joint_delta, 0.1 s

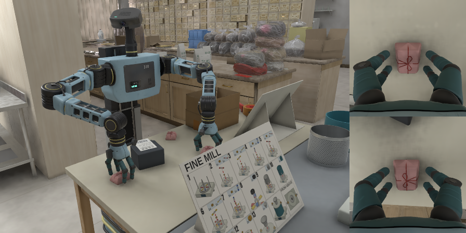R joints 77 70 -93 98 -96 76 -157, 462 -367 825, 0 0 -100, 100 10 0, 71, tips 19 -44 131, 19 43 131, -19 43 131, -19 -44 131. L joints 87 10 -106 61 -85 74 -108, 555 49 825, 0 0 -100, -93 -36 0, 71, tips 19 44 131, 19 -44 131, -19 -44 131, -19 44 131. Torso joints 664. Base. Camera 1337 -851 1396, -71 63 -33, 67 74 -3

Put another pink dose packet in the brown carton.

R489497496495494484499501t500500500i500500500m500500500r500500500 L490497496494495490500501t500500500i500499500m500500500r500500500 B500500500
